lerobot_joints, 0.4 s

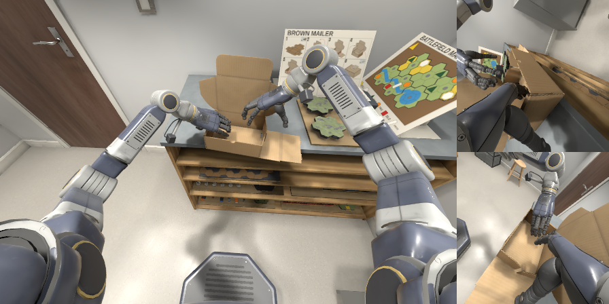R joints 26 78 -58 66 87 -91 -45, 566 -107 963, -1 -10 -99, 18 98 -10, 96, tips 16 -16 121, 21 112 121, 5 130 109, -13 130 105, -31 125 84. L joints 35 60 -62 79 78 -69 -83, 598 99 886, 54 -5 -84, 17 98 5, 96, tips 15 15 122, 21 -110 123, 4 -109 124, -13 -110 120, -28 -108 100. Torso joints 511. Base. Head 3 51. Camera 110 6 1366, 62 4 -78, 6 -100 0
{"right_j1.pos": 26.4, "right_j2.pos": 78.0, "right_j3.pos": -58.0, "right_j4.pos": 65.7, "right_j5.pos": 87.0, "right_j6.pos": -90.8, "right_j7.pos": -44.7, "right_grip.pos": 100, "right_thumb_x.pos": 15.7, "right_thumb_y.pos": -15.8, "right_thumb_z.pos": 120.7, "right_index_x.pos": 20.9, "right_index_y.pos": 112.0, "right_index_z.pos": 121.1, "right_middle_x.pos": 4.6, "right_middle_y.pos": 130.1, "right_middle_z.pos": 108.7, "right_ring_x.pos": -12.7, "right_ring_y.pos": 130.3, "right_ring_z.pos": 105.1, "right_little_x.pos": -30.6, "right_little_y.pos": 124.6, "right_little_z.pos": 83.6, "left_j1.pos": 35.3, "left_j2.pos": 60.3, "left_j3.pos": -62.0, "left_j4.pos": 78.6, "left_j5.pos": 77.8, "left_j6.pos": -69.0, "left_j7.pos": -82.9, "left_grip.pos": 100, "left_thumb_x.pos": 14.9, "left_thumb_y.pos": 15.4, "left_thumb_z.pos": 121.5, "left_index_x.pos": 21.2, "left_index_y.pos": -109.5, "left_index_z.pos": 122.7, "left_middle_x.pos": 3.8, "left_middle_y.pos": -109.4, "left_middle_z.pos": 123.9, "left_ring_x.pos": -12.6, "left_ring_y.pos": -110.3, "left_ring_z.pos": 120.4, "left_little_x.pos": -28.3, "left_little_y.pos": -108.3, "left_little_z.pos": 99.7, "t1.pos": 511.2, "forward.pos": 0.0, "left.pos": 0.0, "turn_left.pos": 0.0, "pan.pos": 3.4, "tilt.pos": 51.5}

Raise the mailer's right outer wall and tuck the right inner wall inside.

{"right_j1.pos": 45.8, "right_j2.pos": 63.4, "right_j3.pos": -53.5, "right_j4.pos": 83.8, "right_j5.pos": 90.7, "right_j6.pos": -90.5, "right_j7.pos": -47.9, "right_grip.pos": 100, "right_thumb_x.pos": 14.8, "right_thumb_y.pos": -35.9, "right_thumb_z.pos": 107.7, "right_index_x.pos": 20.7, "right_index_y.pos": 130.2, "right_index_z.pos": 107.6, "right_middle_x.pos": 4.6, "right_middle_y.pos": 130.3, "right_middle_z.pos": 108.6, "right_ring_x.pos": -12.6, "right_ring_y.pos": 130.6, "right_ring_z.pos": 105.1, "right_little_x.pos": -30.4, "right_little_y.pos": 124.8, "right_little_z.pos": 83.3, "left_j1.pos": 30.8, "left_j2.pos": 64.2, "left_j3.pos": -60.5, "left_j4.pos": 70.8, "left_j5.pos": 82.3, "left_j6.pos": -74.7, "left_j7.pos": -80.2, "left_grip.pos": 100, "left_thumb_x.pos": 15.0, "left_thumb_y.pos": 15.0, "left_thumb_z.pos": 121.4, "left_index_x.pos": 21.2, "left_index_y.pos": -108.6, "left_index_z.pos": 122.7, "left_middle_x.pos": 3.8, "left_middle_y.pos": -109.2, "left_middle_z.pos": 123.5, "left_ring_x.pos": -12.5, "left_ring_y.pos": -109.3, "left_ring_z.pos": 120.2, "left_little_x.pos": -28.4, "left_little_y.pos": -108.0, "left_little_z.pos": 99.8, "t1.pos": 512.1, "forward.pos": 0.0, "left.pos": 0.0, "turn_left.pos": 0.0, "pan.pos": 3.4, "tilt.pos": 51.4}
